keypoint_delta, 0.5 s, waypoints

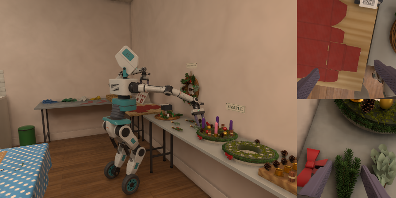R 507 515 1730, 21 87 -45, -91 0 -41, 67. L -59 218 2462, 0 100 0, 64 0 -77, 128. Base. Camera 535, 0 14 99, 100 2 0

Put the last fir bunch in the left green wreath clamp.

R500494500493500497507499503 L500500500 B500500500
